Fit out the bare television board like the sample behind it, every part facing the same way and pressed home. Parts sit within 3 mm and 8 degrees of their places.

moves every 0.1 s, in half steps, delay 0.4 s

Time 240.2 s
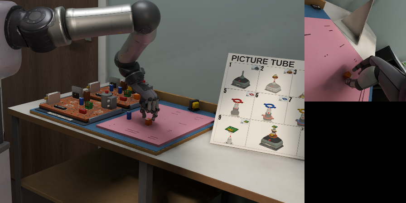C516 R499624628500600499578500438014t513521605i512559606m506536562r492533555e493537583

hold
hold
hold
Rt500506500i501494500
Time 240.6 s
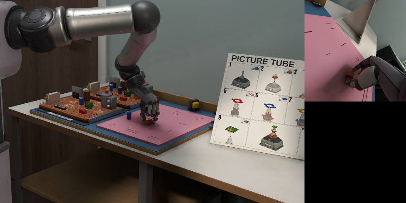C516 R499626628500600499578500438014t513521605i512559606m506536562r492533555e493538585

hold
Ri501493500
Rt500505500i501493500
Rt500505500i500494500
Rt500502499i500497499
Rt501507497i501493497m500500499
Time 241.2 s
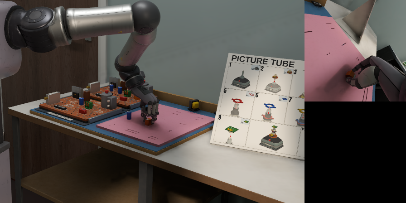C516 R499627628500600499578500438008t513525605i513554606m506536562r492533555e493538585

Rt501512495i502488495m500500497r500500498
Rt501515495i502486495
Rm500500497r500500497
R497496499m500500497
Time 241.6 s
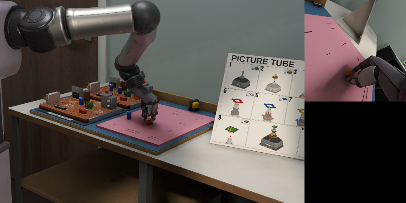C516 R499626628500600499578500438005t513526605i513551606m506536562r492533555e493538585

R497492499r500500498
R500482500m500500497r500500498
R500474500
R487464505500510500500m500500497r500500498
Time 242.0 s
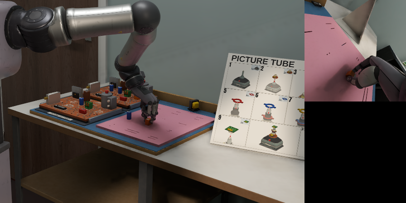C516 R499627628500600499578500438003t513528604i513550605m506536559r492533553e493538585

R469456514500530500500
R448458526500550500500r500501498
R432468535500566500500m500501499
R424480540500576500500
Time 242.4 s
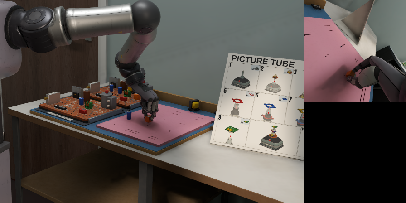C516 R499623628500600499578500437003t513528604i513550605m506536556r492534551e493537584

R422488541500580500500
R421492539500580500500m500501499r500501499
R421496539500580500500
R420498538500580500500
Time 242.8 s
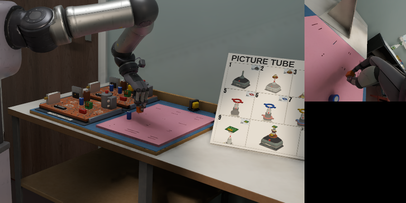C516 R490617633500600500554500416003t513528604i513550605m506537554r492534548e492534590

R420500538501580502500
R421504539501580502500
R421508539501580502500
R428516535500572500500
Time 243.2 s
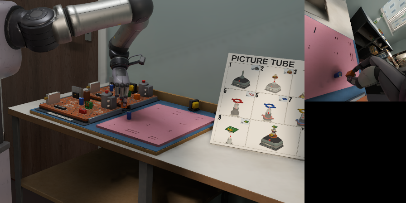C516 R476616641500600500507500400004t513528604i513550605m506538553r492535548e488533603

R441522530500560500500
R458522520500542500500
R478518510501522502500
R490510503501508502500
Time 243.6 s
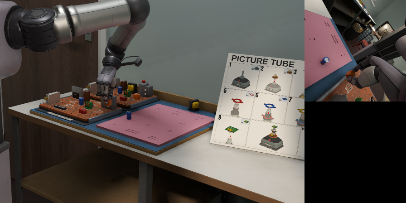C516 R462617648500600500458500409004t513528604i513550605m506538553r492535547e486534610

hold
hold
hold
R499504498498498501500
